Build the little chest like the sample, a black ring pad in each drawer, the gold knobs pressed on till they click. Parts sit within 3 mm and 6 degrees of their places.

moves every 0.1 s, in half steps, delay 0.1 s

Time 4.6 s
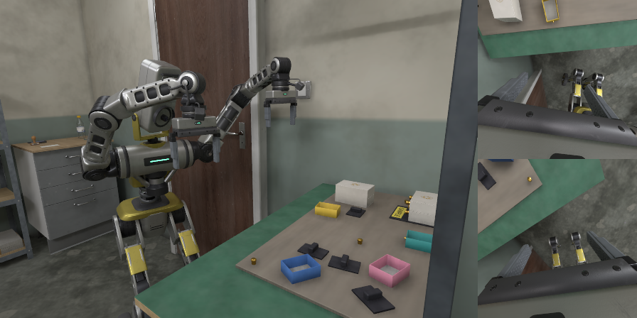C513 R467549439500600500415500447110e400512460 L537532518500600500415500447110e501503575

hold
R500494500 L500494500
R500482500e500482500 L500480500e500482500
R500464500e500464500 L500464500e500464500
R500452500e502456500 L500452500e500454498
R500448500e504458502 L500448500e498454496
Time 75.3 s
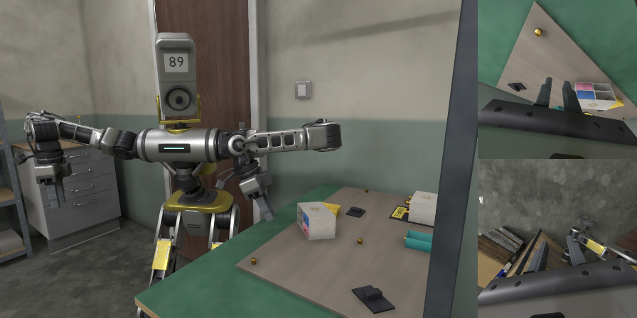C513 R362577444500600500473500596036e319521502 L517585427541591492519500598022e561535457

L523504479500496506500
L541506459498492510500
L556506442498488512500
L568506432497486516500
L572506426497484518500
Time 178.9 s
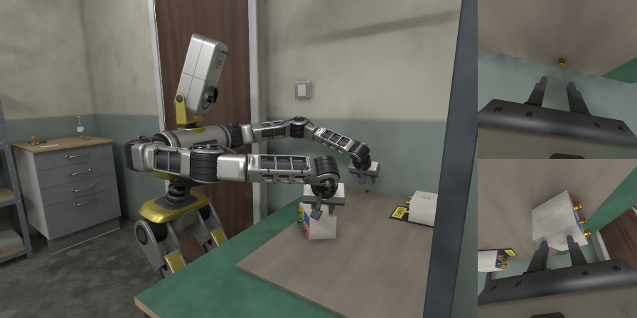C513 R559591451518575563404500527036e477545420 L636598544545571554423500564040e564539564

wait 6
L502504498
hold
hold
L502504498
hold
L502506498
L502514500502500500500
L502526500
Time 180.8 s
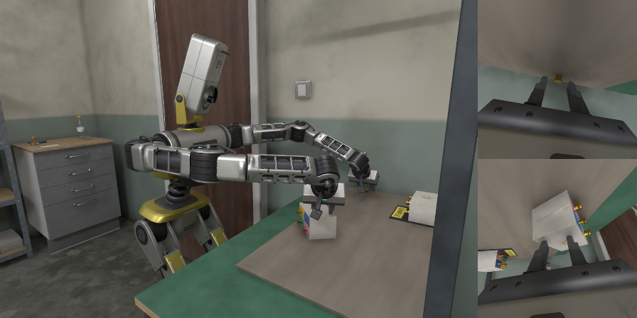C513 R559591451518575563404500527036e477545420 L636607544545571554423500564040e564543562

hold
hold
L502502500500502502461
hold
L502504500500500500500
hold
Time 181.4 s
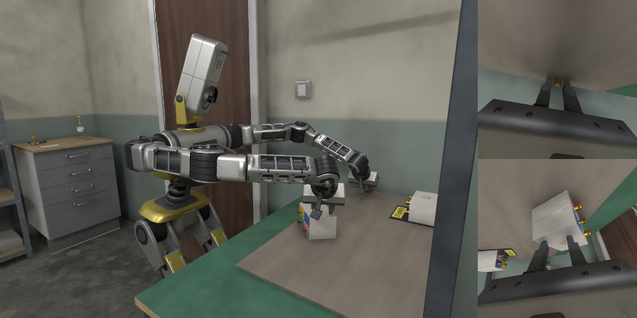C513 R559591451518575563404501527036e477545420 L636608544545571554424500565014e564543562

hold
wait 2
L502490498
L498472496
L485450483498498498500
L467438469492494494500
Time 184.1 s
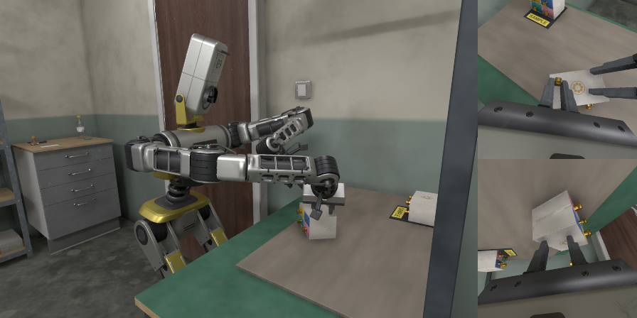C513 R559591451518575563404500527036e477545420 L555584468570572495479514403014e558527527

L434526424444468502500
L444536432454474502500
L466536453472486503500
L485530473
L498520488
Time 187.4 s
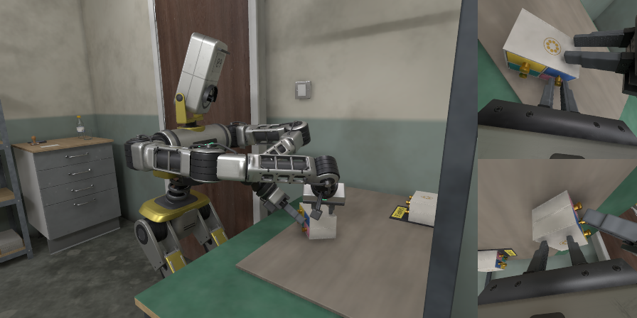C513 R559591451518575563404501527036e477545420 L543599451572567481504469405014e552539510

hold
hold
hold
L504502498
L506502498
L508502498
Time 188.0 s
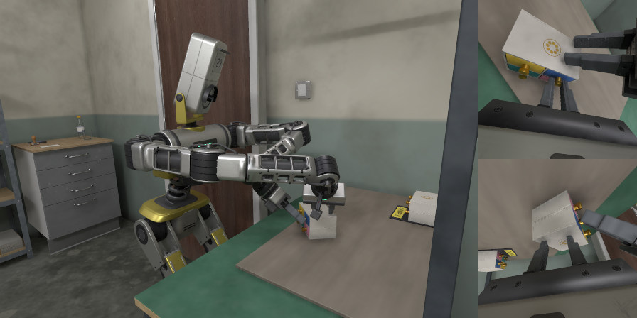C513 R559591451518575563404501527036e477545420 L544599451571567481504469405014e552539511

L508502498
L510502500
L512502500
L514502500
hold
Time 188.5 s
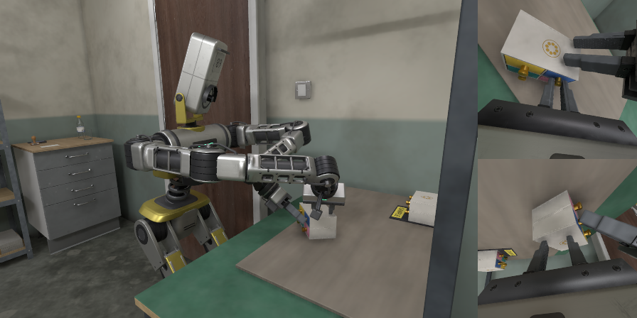C513 R559591451518575563404501527036e477545420 L545599451571568480504469405014e553539511

L514502498
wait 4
L508502498
L504502498500500500500
L502502498
L502502500500500502516
hold
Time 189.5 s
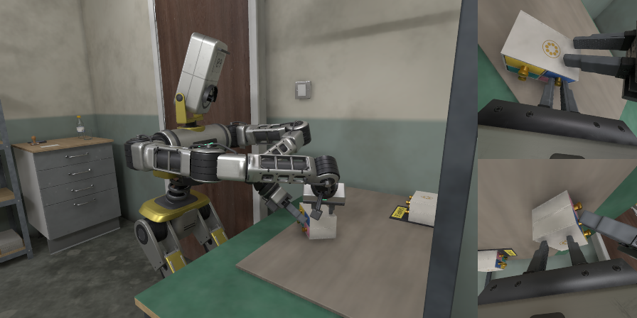C513 R559591451518575563404501527036e477545420 L545599451571568480504469405014e553539511

L502504498
hold
hold
hold
R498520500 L490498500
R498508500 L478488499
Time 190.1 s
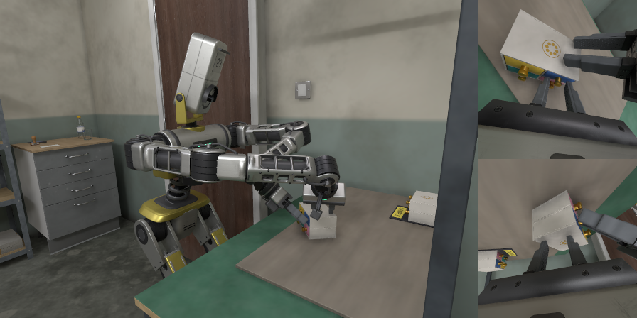C513 R559591451518575563404501527036e477545420 L545599451570568481504469405030e553539512

R498484498 L470462507e490474492
R494460496e496472496 L473436519
R474440489e475456473 L493428542
R447444478 L518432563500500500540
R421470465 L534450573500500500540
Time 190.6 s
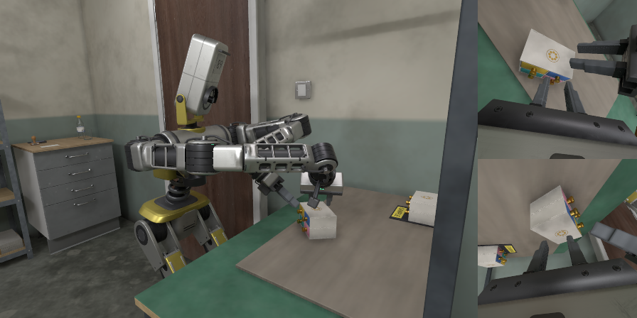C513 R555582450517577562404500527036e475539417 L540586457570569480504468405030e553532513

R407492461500500500540 L538468571500500500540
R403506459 L530488557502500500512
R411510463e414494451 L519498537
R433508472 L509502516
R457504483
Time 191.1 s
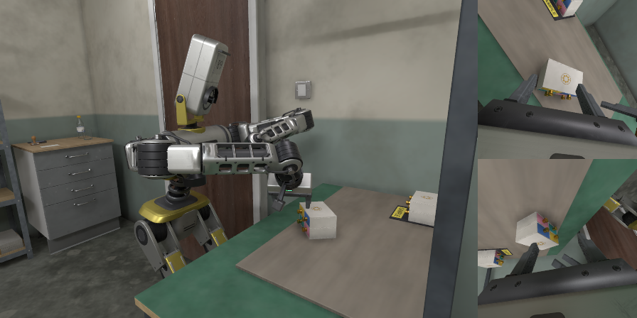C513 R531581440518577562404500527076e452535400 L547580471570569480503469405077e560528531

R480502491
L500502500
hold
hold
hold
hold
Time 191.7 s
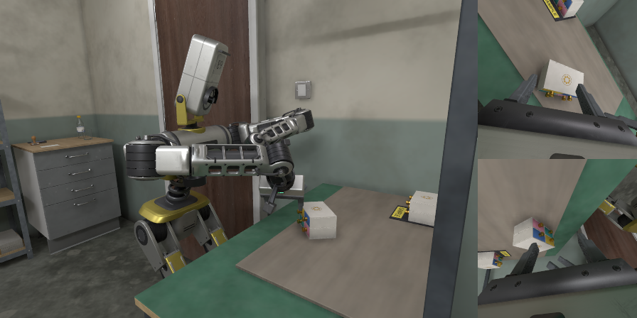C513 R528581438517577562404500527076e447535398 L547580472570569480504469405077e560528532

hold
L498500502
L498498502
hold
hold
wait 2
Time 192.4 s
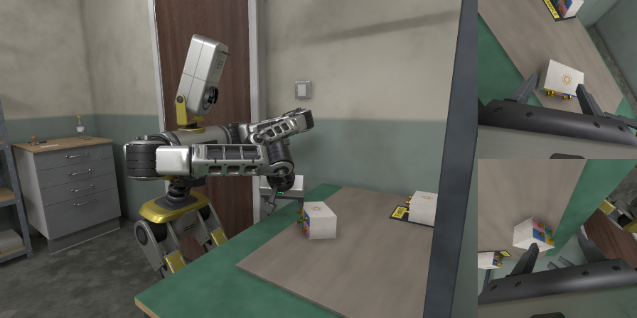C513 R528581438517577562404500527076e447535398 L547580472570569480504469405077e560528532

hold
hold
hold
hold
hold
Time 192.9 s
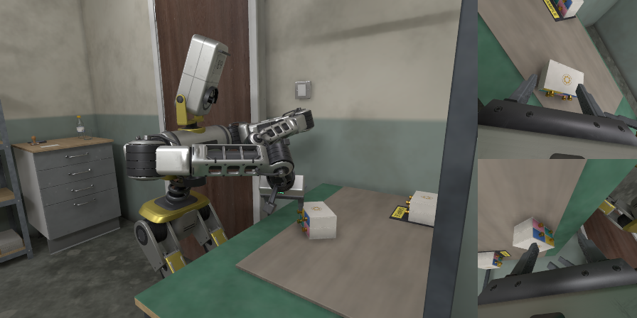C513 R528582438517577562404500527076e447535398 L547580472570569480504469405077e560528532

done
